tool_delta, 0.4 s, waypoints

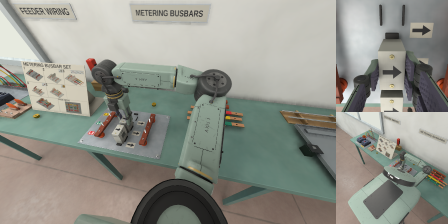R -216 424 375, 0 100 0, 98 0 -20, 33. Base. Head 12 45. Camera 500, 0 71 71, 100 0 0

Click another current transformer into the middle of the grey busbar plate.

R501499501500500500487 B500500500
